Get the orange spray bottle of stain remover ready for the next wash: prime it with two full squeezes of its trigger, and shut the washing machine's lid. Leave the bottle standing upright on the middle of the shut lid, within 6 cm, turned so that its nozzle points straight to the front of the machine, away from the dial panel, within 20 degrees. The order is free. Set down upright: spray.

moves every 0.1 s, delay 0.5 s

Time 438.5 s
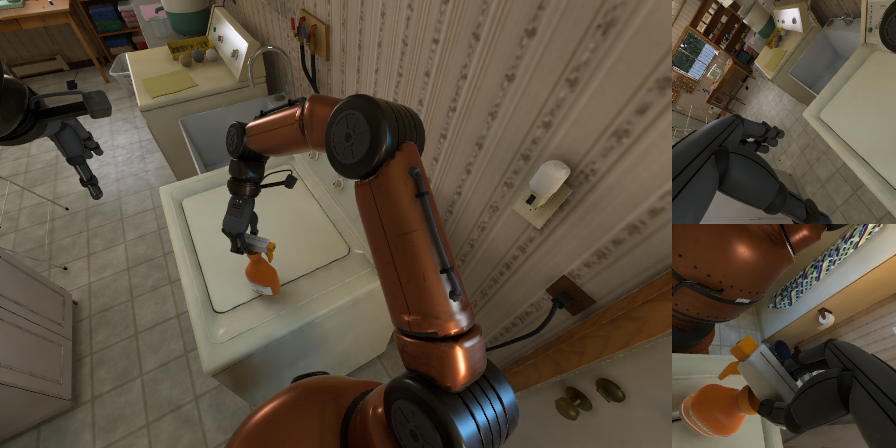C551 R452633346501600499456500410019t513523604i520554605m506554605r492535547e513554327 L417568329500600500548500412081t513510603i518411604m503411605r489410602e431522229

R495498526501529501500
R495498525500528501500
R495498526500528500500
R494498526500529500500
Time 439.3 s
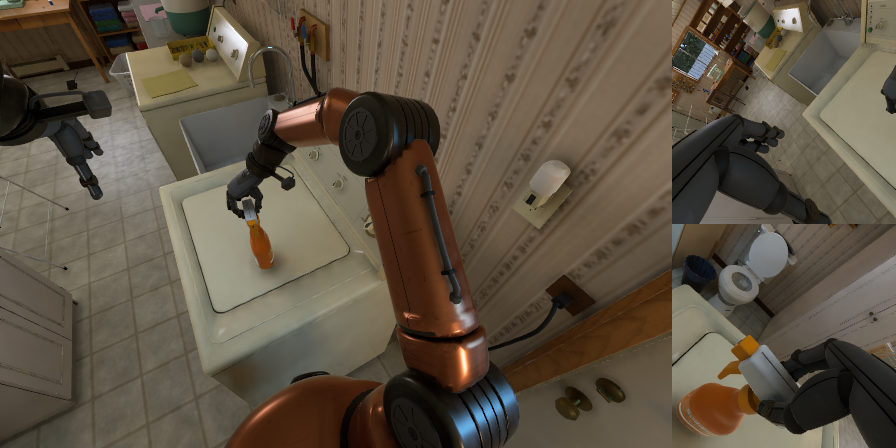C551 R447634370500600499403500477019t513523604i520554605m506554605r492535547e516553327 L417568329500600500548500412081t513510603i518411604m503411605r489410602e431522229

R495498526500528500500
R494498526500528500500
R494499526500529500500
R495499525500529500500e461512487
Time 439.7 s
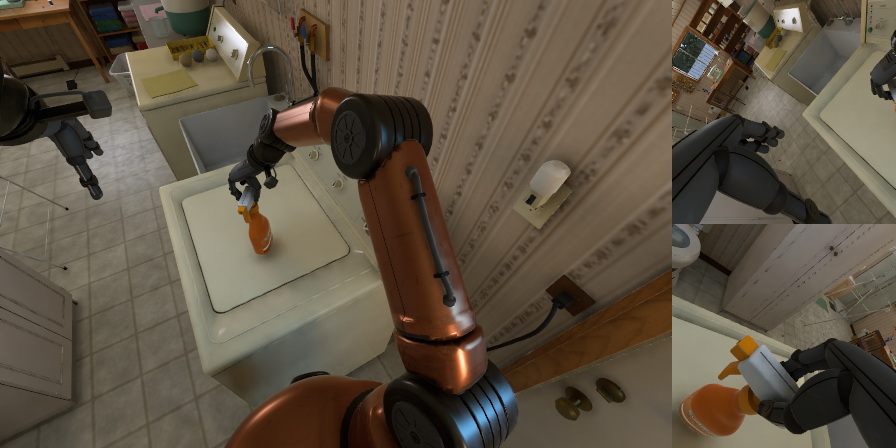C551 R445634381500600500402500521019t513523604i520554605m506554605r492535547e511552325 L417568329500600500548500412081t513510603i518411604m503411605r489410602e431522229

R495499523501526500500
R495499520501522499500
R498503514501516499500
R499506507501509500500
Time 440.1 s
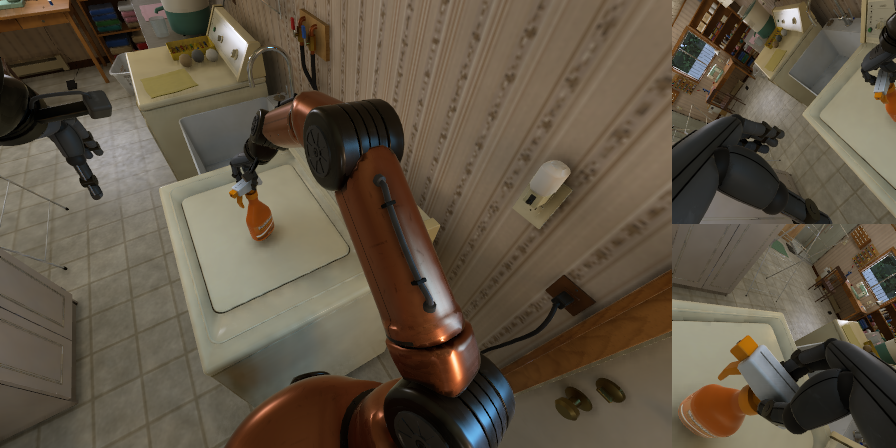C551 R442634393499600499420500560019t513523604i520554605m506554605r492535547e500555322 L417568329500600500548500412081t513510603i518411604m503411605r489410602e431522229

R500508503500504500500
R501508501
R501507499
R500503499
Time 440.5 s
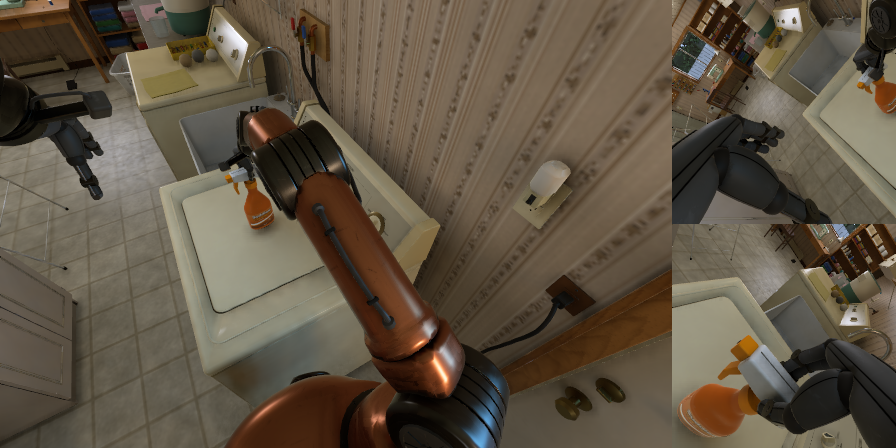C551 R440635403500600500447500585019t513523604i520554605m506554605r492535547e486563318 L417568329500600500548500412081t513510603i518411604m503411605r489410602e431522229

R500500499
hold
hold
hold
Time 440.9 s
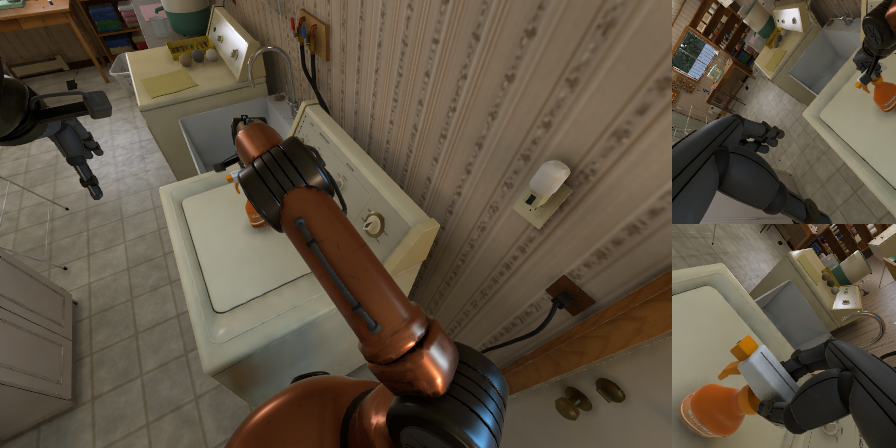C551 R440639405500600500452500588019t513523604i520554605m506554605r492535547e485566319 L417568329500600500548500412081t513510603i518411604m503411605r489410602e431522229

Rt501512497i499494498m499495498
R500498500t500499500i500500501m500499500
R500494500t500498500i500502500m500502500
R501490500501500500500t500496500i500504500m500504500
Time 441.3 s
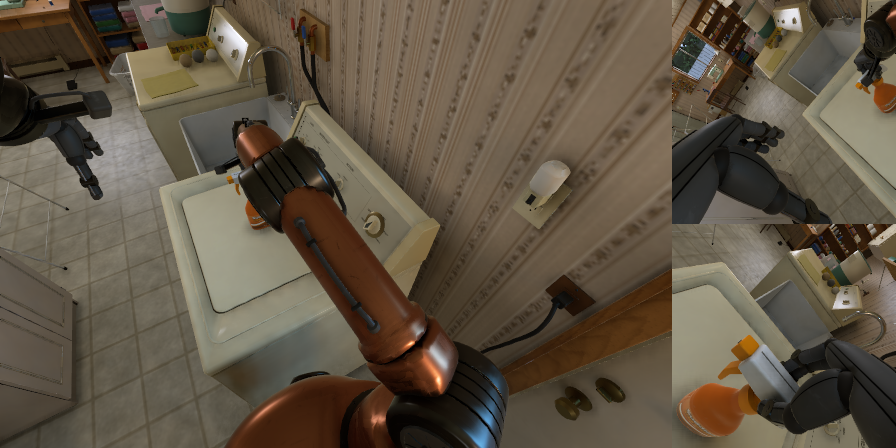C551 R440640405500600501452499588019t513523604i520554605m506554605r492535547e485566319 L417568329500600500548500412081t513510603i518411604m503411605r489410602e431522229

R501482499t500491499i500511499m500511499r500499502
R501478498500501501500t500480499i500523499m500522499r500499505
R503479495501504505500t500471499i500530499m500529500
R506482491502508510500t500478499m500524500r500499505
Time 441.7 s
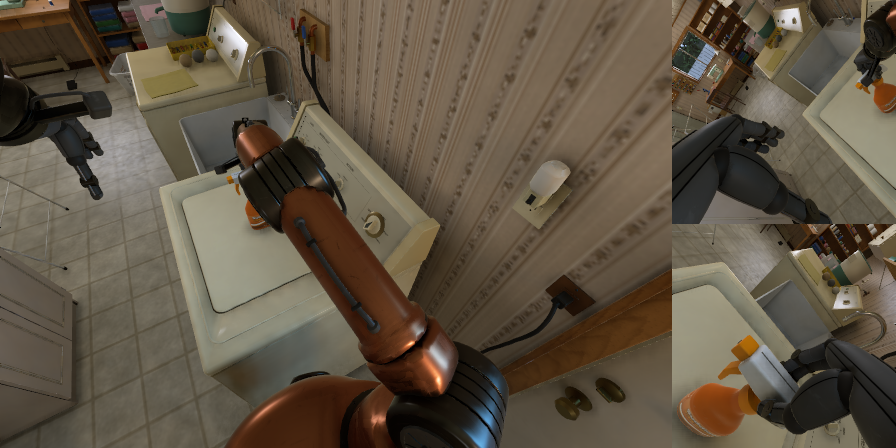C551 R440639405500600500452500588021t513521605i520555606m505555606r492535547e485566319 L417568329500600500548500412081t513510603i518411604m503411605r489410602e431522229

R509488486504512515500t500487499m500513500
R511493483505515518500r500500503
R511498482505516520500
R511501482505517521500
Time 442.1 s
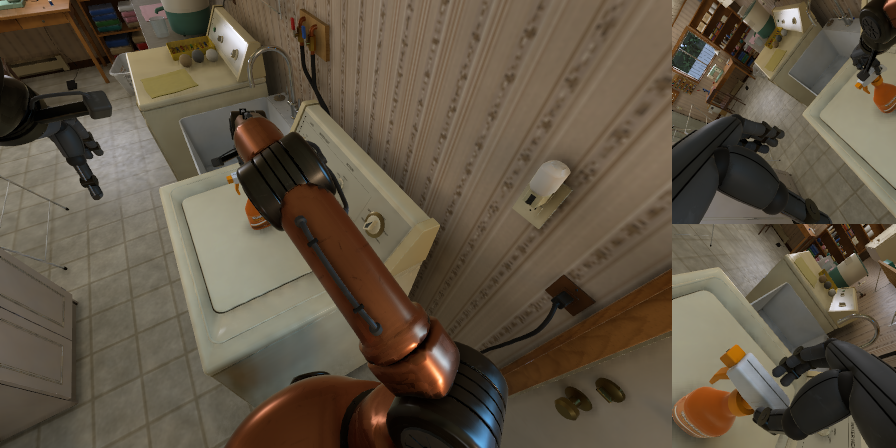C551 R440632405498600501453498588052t513507604i520572606m506571605r492534551e486560316 L417568329500600500548500412081t513510603i518411604m503411605r489410602e431522229

R510504484505517521500
R507507486505517521500
R504509486505517521500
R502510485506517521500
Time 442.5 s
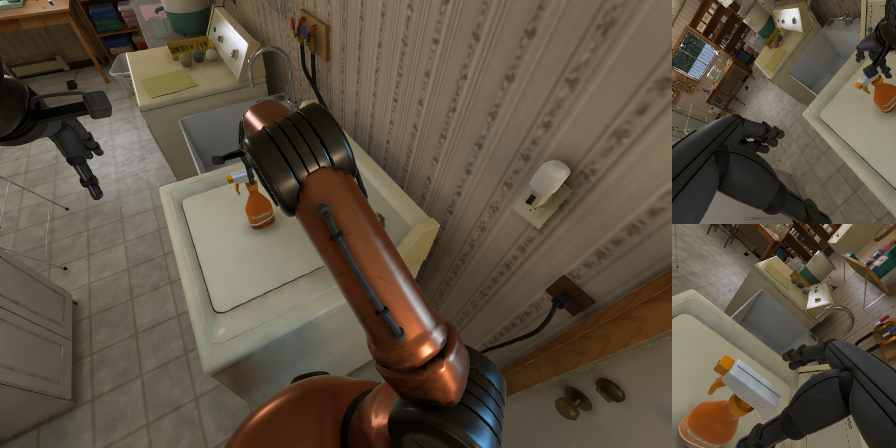C551 R443627399475596510474483595081t513489603i520589604m506589605r492534555e497547313 L417568329500600500548500412081t513510603i518411604m503411605r489410602e431522229

R502511486506517522500
R503513487505517522500
R503514490505517521500
R501515493506518521500
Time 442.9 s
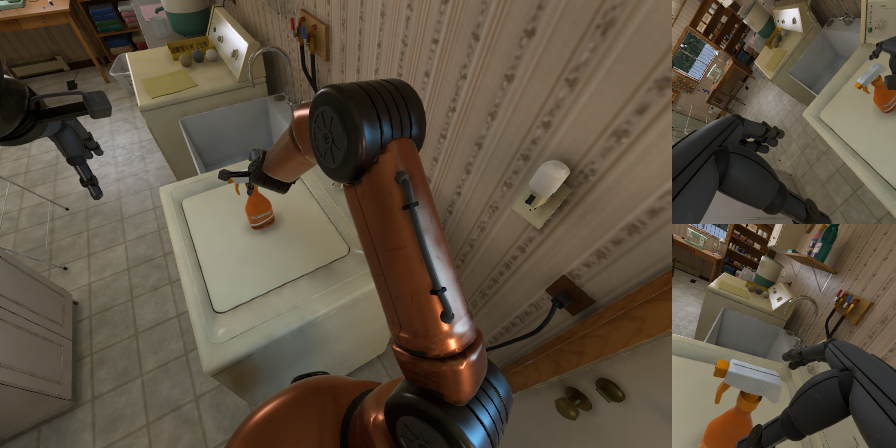C551 R446629392451583527507473596081t513489603i520589604m506589605r492534555e510546319 L417568329500600500548500412081t513510603i518411604m503411605r489410602e430522229

R499516496506518521500
R497518500505517521500
R497519503505517522500
R497519505506517521500
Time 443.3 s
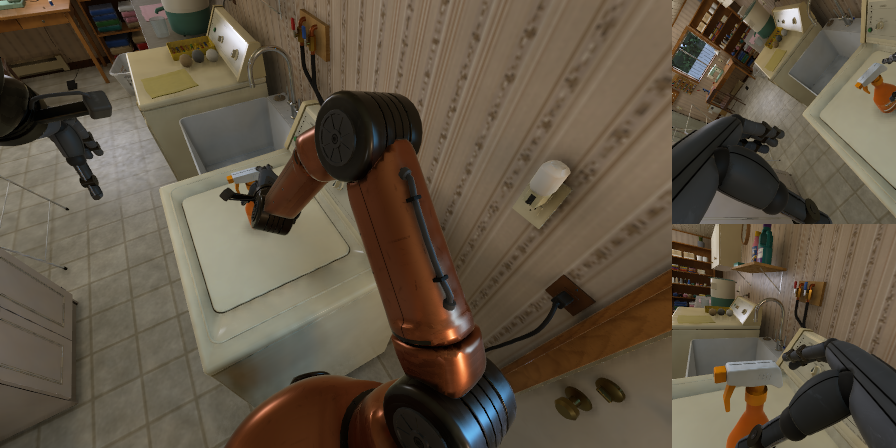C551 R447634386437561548540473588081t513489603i520589604m506589605r492534555e507554324 L417568329500600500548500412081t513510603i518411604m503411605r489410602e430522229

R496518504505516520500
R496516503505515518500
R497511503504511514500
R498507502502507509500
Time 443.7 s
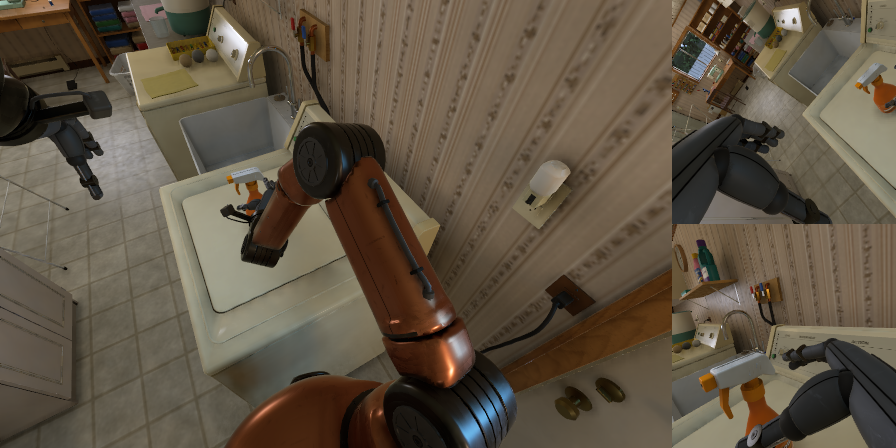C551 R446640386437535569569485571081t513489603i520589604m506589605r492534555e498569329 L417568329500600500548500412081t513510603i518411604m503411605r489410602e431522229

R500503501
R500501500500501501500
hold
hold
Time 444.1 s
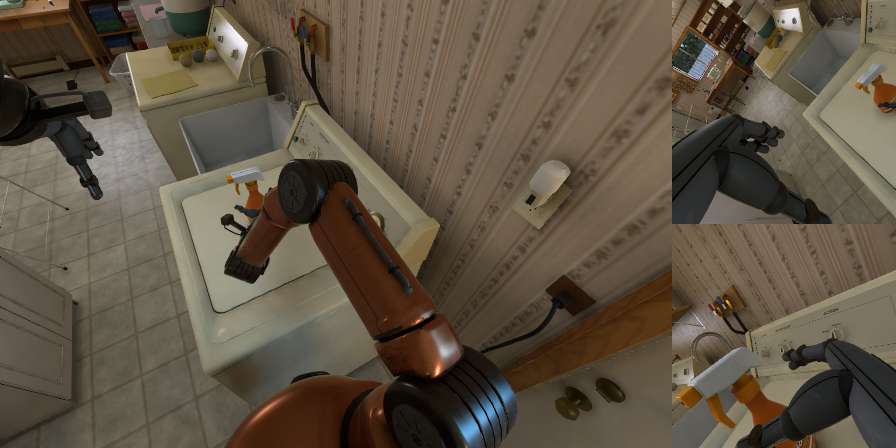C551 R445647388448512584585502552081t513489603i520589604m506589605r492534555e492584330 L417568329500600500548500412081t513510603i518411604m503411605r489410602e431522229

R499500502t500504501i500497501m500496500
R497500505t500509502i500498501m500498500
R495500509t500503501i500497501m500497500
R493500513
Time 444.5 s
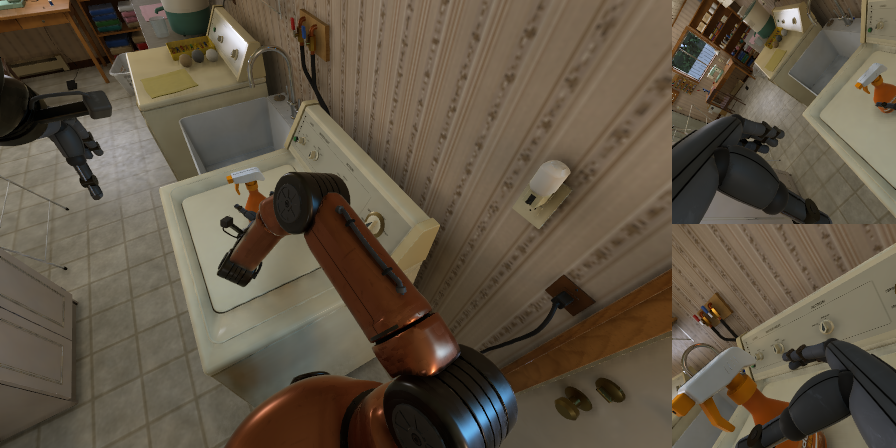C551 R445648389451508587587507548081t513489603i520589604m506589605r492534555e491586330 L417568329500600500548500412081t513510603i518411604m503411605r489410602e430522229

R492501516
R491501517
R491501516
R492500514
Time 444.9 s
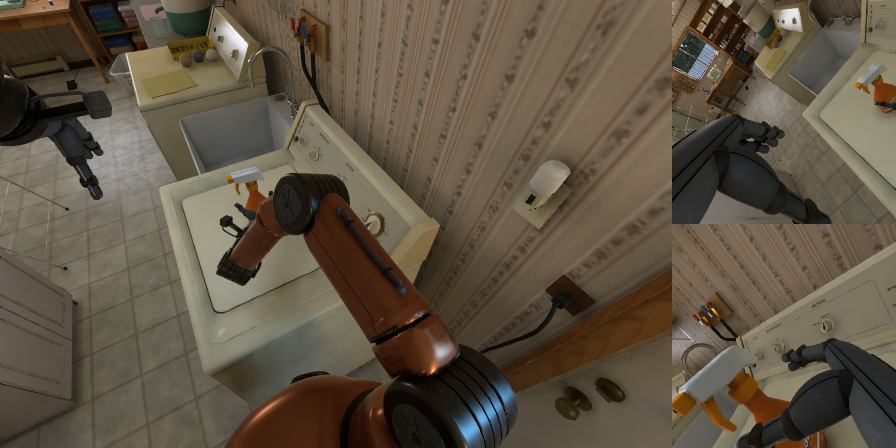C551 R444649390451508587587507548080t513495604i520587605m506587605r492534555e490587330 L417568329500600500548500412081t513510603i518411604m503411605r489410602e431522229

R494501509
R497500506
R499500503
hold
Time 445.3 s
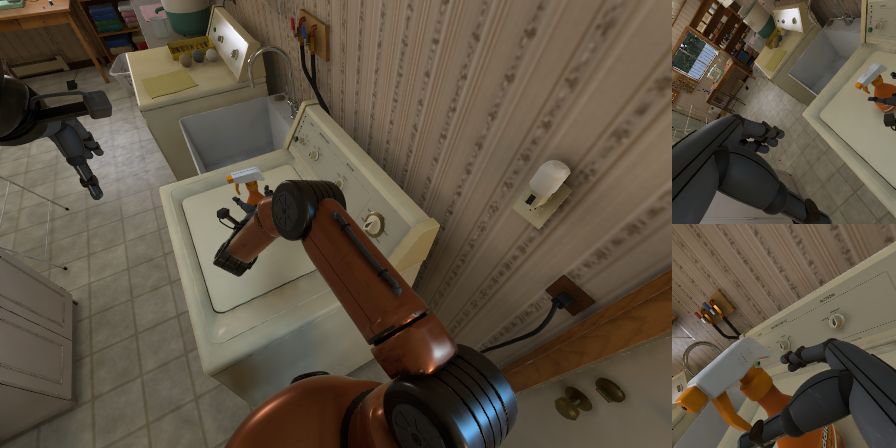C551 R440649398451509587587507548080t513493604i520585606m506586605r492534555e489591330 L417568329500600500548500412081t513510603i518411604m503411605r489410602e431522229

hold
Rt500505500i500498500m500496500
Ri500498500
Rt500505500i500499499m500496500
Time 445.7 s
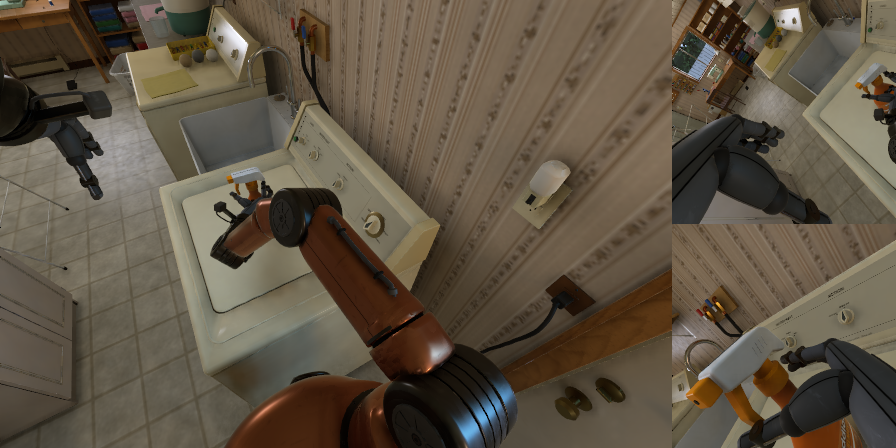C551 R438650402451509587587507548080t513493604i520585606m506586605r492534555e488594329 L417568329500600500548500412081t513510603i518411604m503411605r489410602e431522229

Rt500504500i500501499m500495500
Rt500505500i501503498
Rt500502500i501503498m500495500
Rt500499500i501508498m500495500
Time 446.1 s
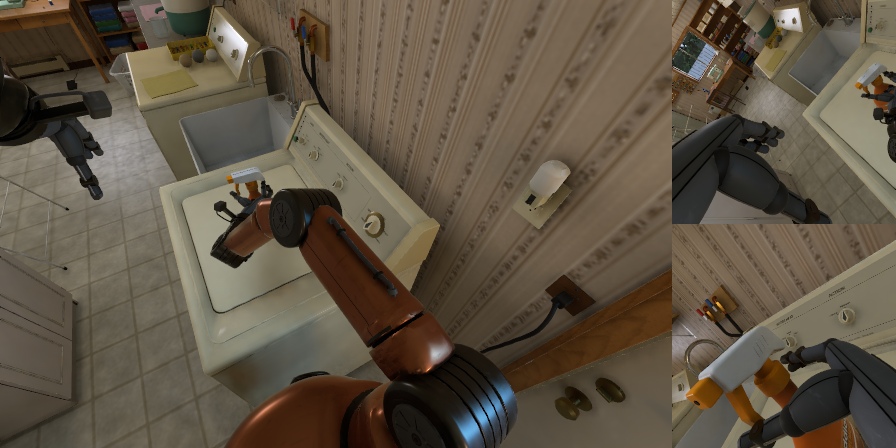C551 R438650402451509587587507548075t513496605i520583606m505584605r492534555e488594329 L417568329500600500548500412081t513510603i518411604m503411605r489410602e431522229

Ri500508498m500495500
Rm500495500
Rm500495500
Rm500495500
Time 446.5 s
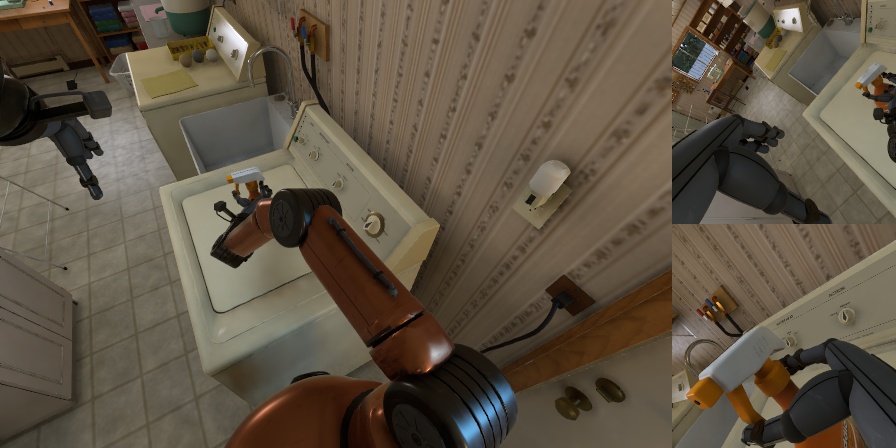C551 R438650402451509587587507548066t513500605i520579607m505578605r492534555e488594329 L417568329500600500548500412081t513510603i518411604m503411605r489410602e431522229

Rm500495500
Rt500501500m500499500
Rt500512501i500495502m500495499r500500499
Rt501522500i500490503m500491498r500500497
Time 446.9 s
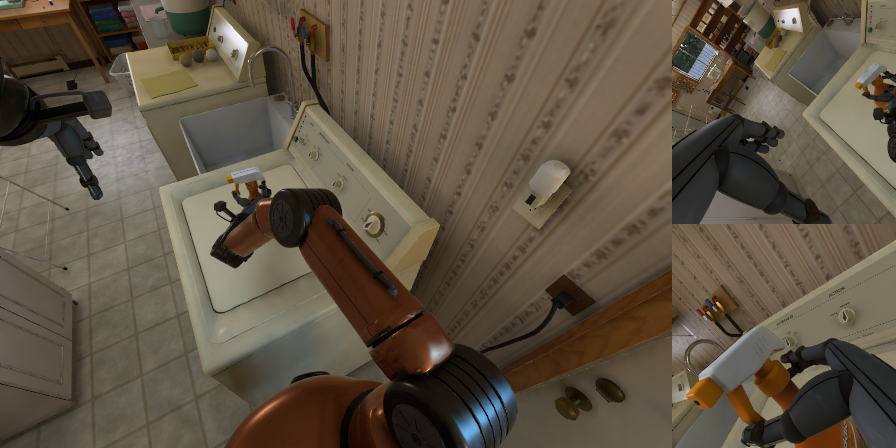C551 R438650402451509587587507548068t513499604i520587605m505572605r492534555e488594329 L417568329500600500548500412081t513510603i518411604m503411605r489410602e431522229

Rt501528499i499487503m500487497
Rt501524499
Rt502519497i499493500m499483495r500500498
Ri500495499m499481495r500500498
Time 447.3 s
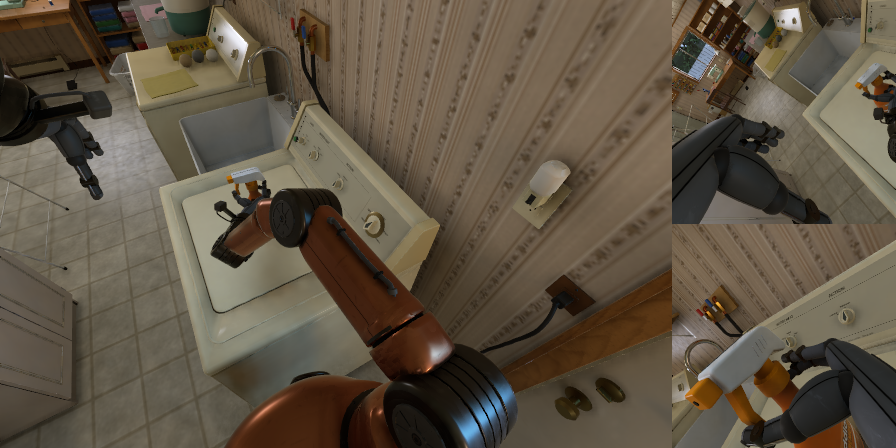C551 R438650402451509587587507548067t513499604i520587605m505570606r492534555e488594329 L417568329500600500548500412081t513510603i518411604m503411605r489410602e430522229

Rt503517496i500494498m499479494r500500498
R500499500t503519496i500494498m499478494r500500498
R501499500t504521495i500494498m499478494r500500498
Rt504523495r500500498
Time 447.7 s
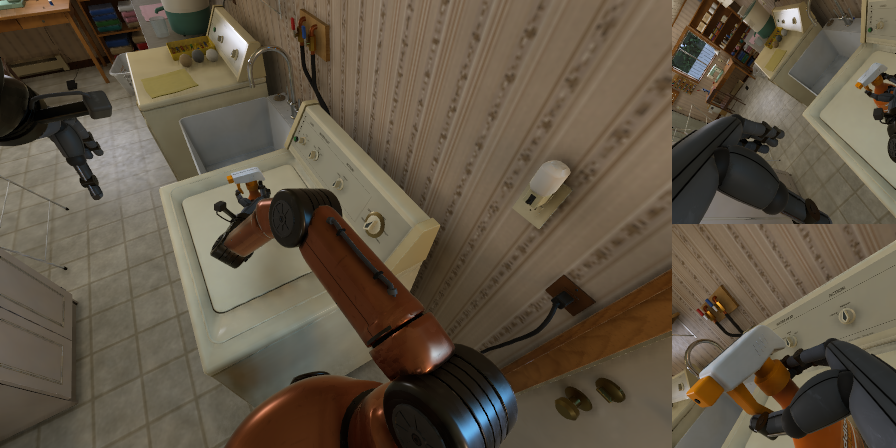C551 R438650402451509587587507548047t512512606i519574608m506569605r492534553e488594329 L417568329500600500548500412081t513510603i518411604m503411605r489410602e431522229

hold
R501499500
R502499500i500497500r500501499
R502499501
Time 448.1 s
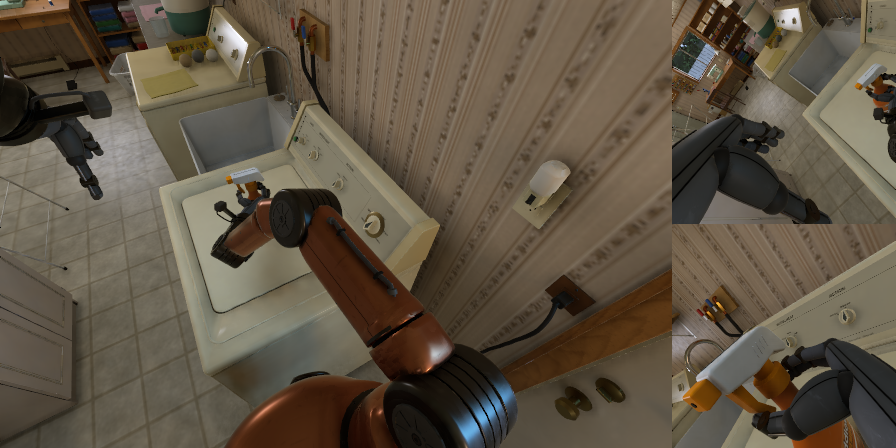C551 R438650402451509587587507548042t511512604i519568606m506565605r492534550e488594329 L417568329500600500548500412081t513510603i518411604m503411605r489410602e431522229

R502499501
hold
R502499500t504524495r500501499
R502499501
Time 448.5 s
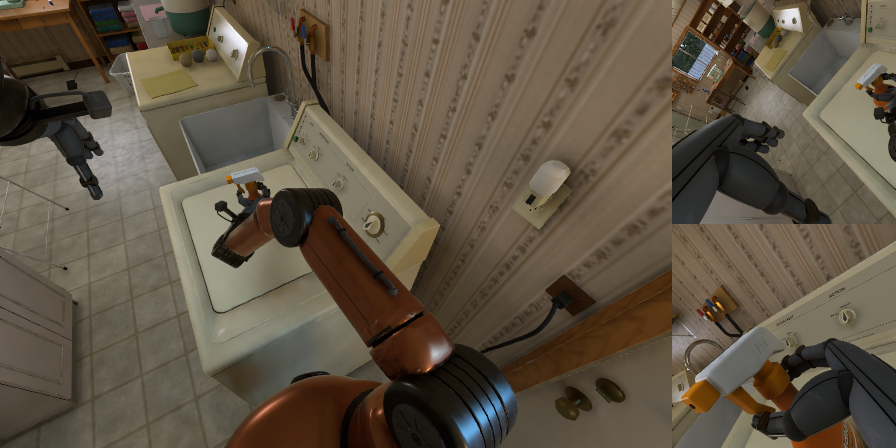C551 R438650402451509587587506548041t512512605i519567605m506564605r492534548e488593330 L417568329500600500548500412081t513510603i518411604m503411605r489410602e431522229

hold
hold
hold
hold
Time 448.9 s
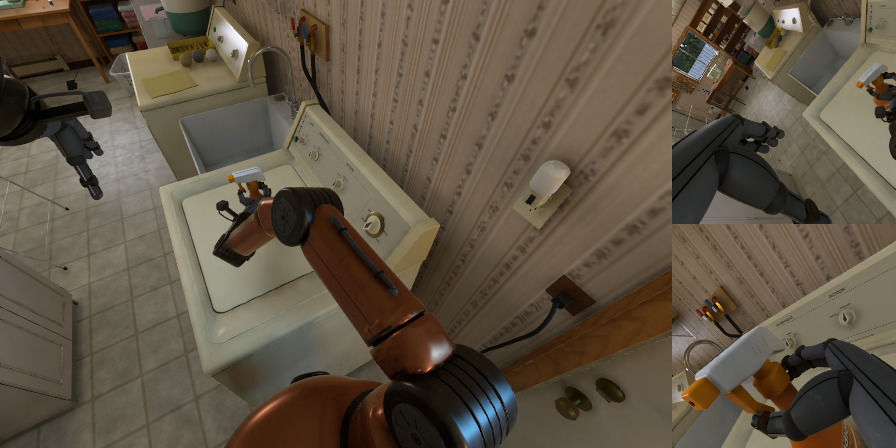C551 R439650402451509587587507548041t512512605i519567606m506564605r492535548e489593330 L417568329500600500548500412081t513510603i518411604m503411605r489410602e431522229

hold
R500499499
hold
R500498499
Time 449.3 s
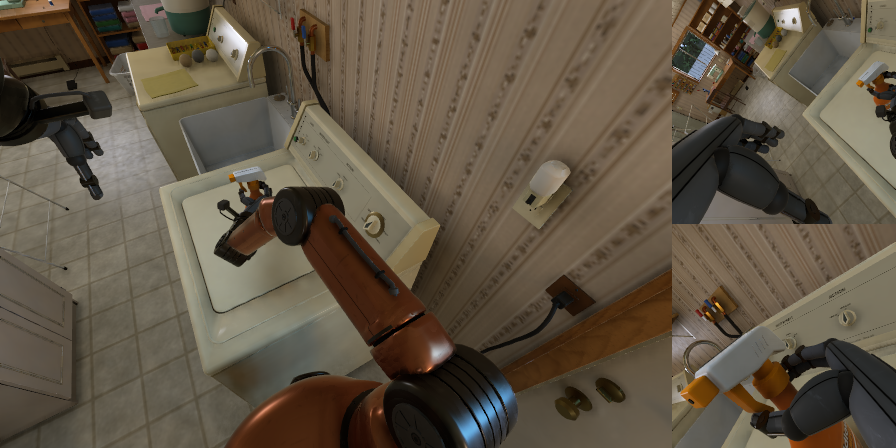C551 R440650403451509587587507548041t513512605i519567606m506564605r492536547e489593330 L417568329500600500548500412081t513510603i518411604m503411605r489410602e431522229

hold
hold
R499499499t503518497i500498500m499485496
R498499498t501506499i500499500m500495499
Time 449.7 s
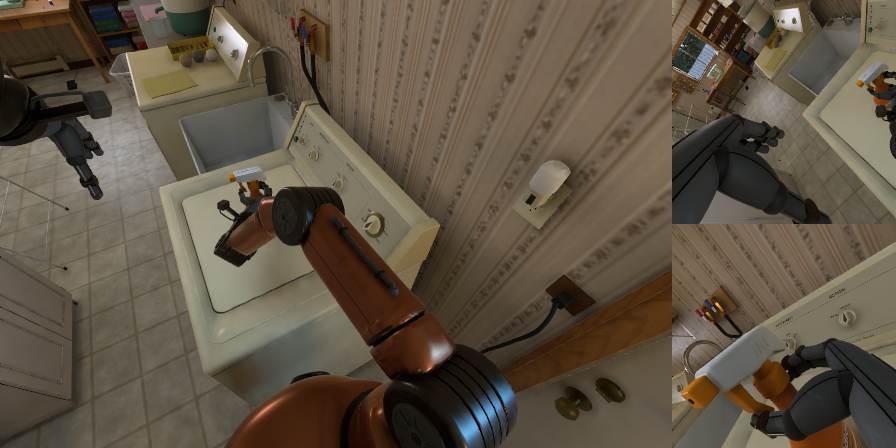C551 R439650402451509587587506548041t513512605i519567606m506564605r492536547e489593330 L417568329500600500548500412081t513510603i518411604m503411605r489410602e431522229

R497499498t500499500i500501500m500501500
R497499498t501497500i500503500m500503500
R498499498t501499500i500504500m500503500
R498499498500501500500t501496500i500510499m500510499r500499504
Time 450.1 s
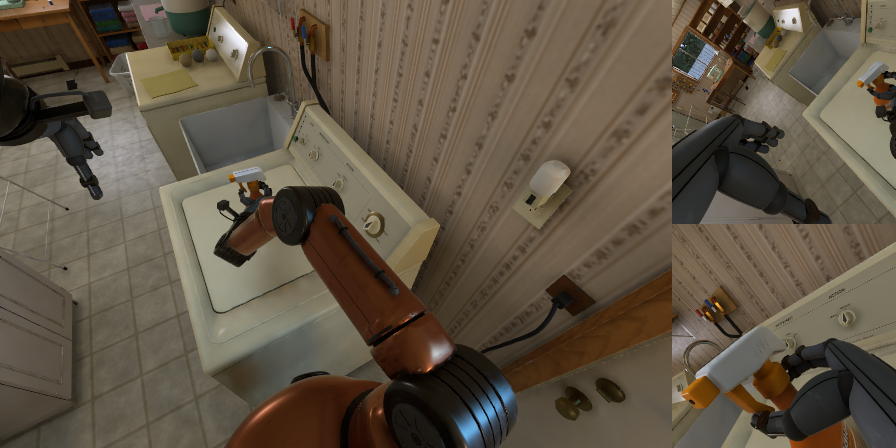C551 R439650402451509587587507548041t512512605i519567606m506564605r492536547e489593330 L417568329500600500548500412081t513510603i518411604m503411605r489410602e431522229

R498500498i500510499m500510499r500498505
R498500498t501495500i501509499m500510499r500498506
Ri501501500m500504500r500499505
Rt500499500
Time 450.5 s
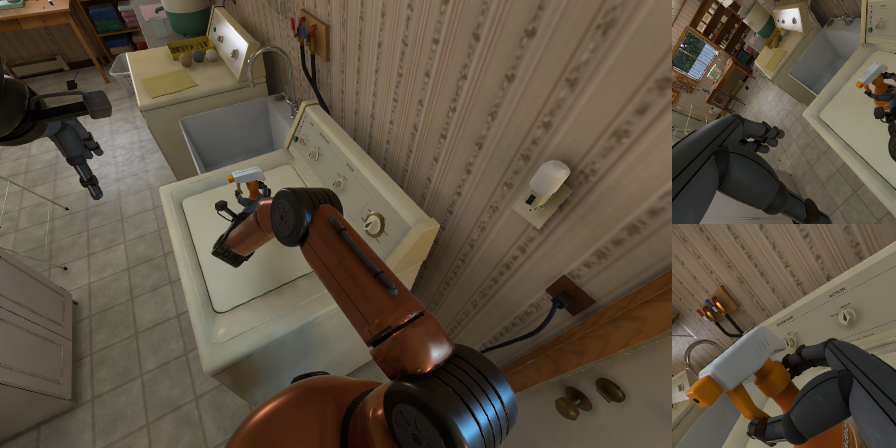C551 R438649402451509587587507548056t512503604i519572606m505570606r492536547e488593329 L417568329500600500548500412081t513510603i518411604m503411605r489410602e431522229

Rt500506500i500493500m500495500r500500502
Ri500494500
Rt500506500i500494500m500495500
Rt500501500i500494500m500495500
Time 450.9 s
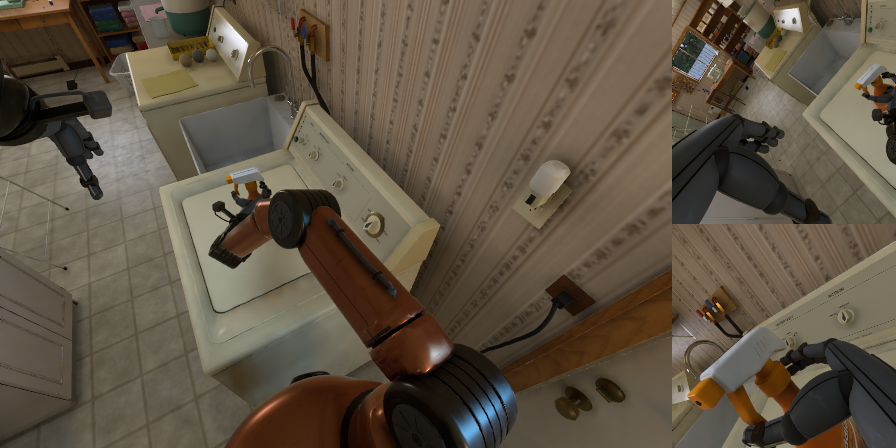C551 R437649401452509587588507548071t513498604i520583605m506581605r492534552e487594329 L417568329500600500548500412081t513510603i518411604m503411605r489410602e431522229

Ri500494500m500495500
Ri500499500m500495500
Rm500495500
Rm500495500
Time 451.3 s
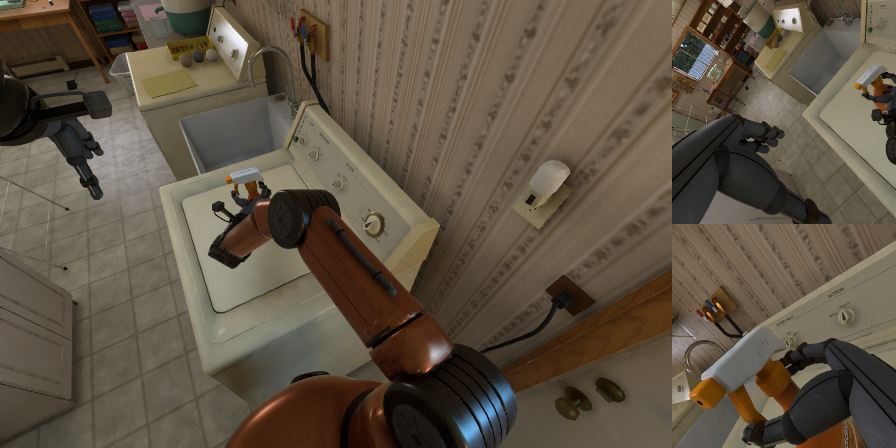C551 R437649401452509587588507548063t513501604i520576605m505577605r492534555e487594329 L417568329500600500548500412081t513510603i518411604m503411605r489410602e431522229

Rt500507501i500497500m500499500
Rt500517500i499492500m500494499r500500499
Rt501527498i499487499m500490498r500500497
Rt502529497i499486499m499487497
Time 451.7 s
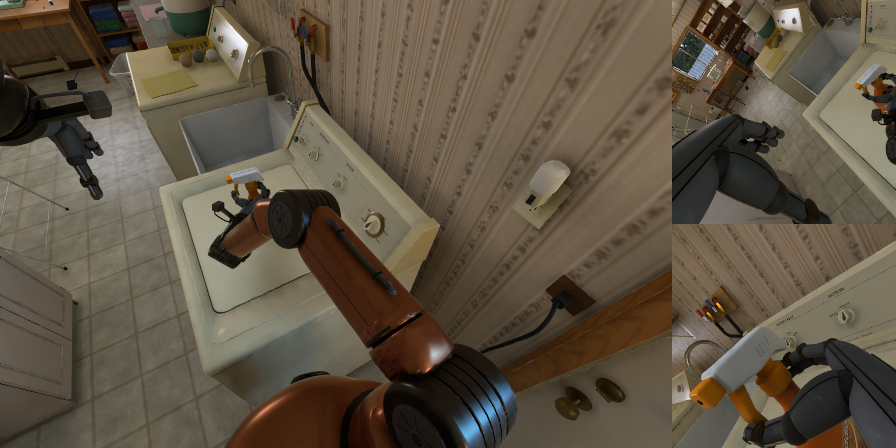C551 R437649401452509587588507548059t513500604i520573605m505572605r492534555e487594329 L417568329500600500548500412081t513510603i518411604m503411605r489410602e431522229

Rt503526496i499484498m499485496
Rt504523495i498482497m499483496r500500498
Rt504522495i498482497m500483496r500500498
R500500500t505523495r500500498
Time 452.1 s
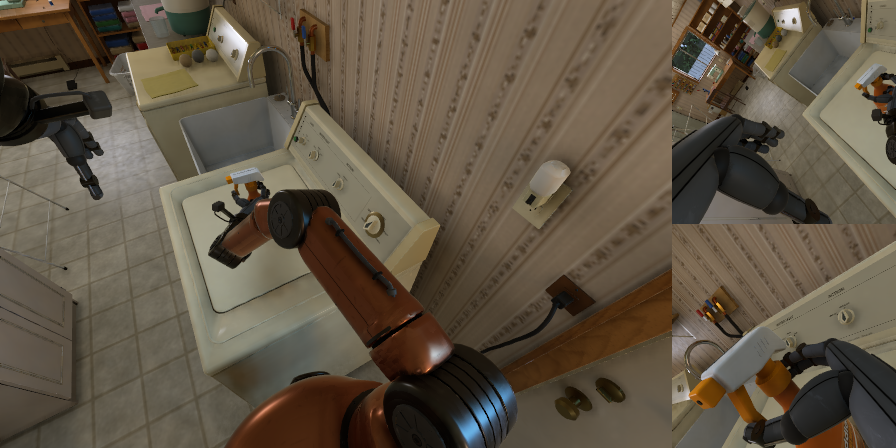C551 R437649401452509587588507548055t512504604i520572605m506570605r492534555e487594329 L417568329500600500548500412081t513510603i518411604m503411605r489410602e431522229

Rt505525495i499485498m499487497r500500498
R501499500
R501499500t505527494i499487498r500501498
R502499501
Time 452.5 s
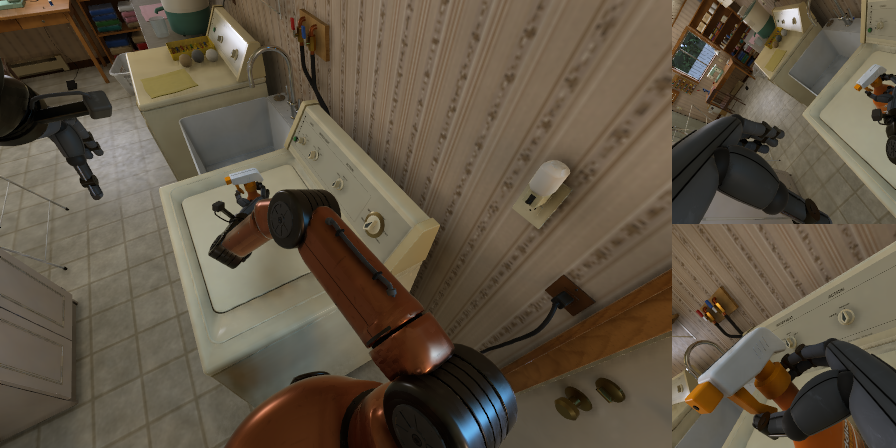C551 R437649401452509587588506548042t511512604i520566605m505565604r492534552e487594329 L417568329500600500548500412081t513510603i518411604m503411605r489410602e430522229

hold
R502500501
R502500500r500501499
R503500501
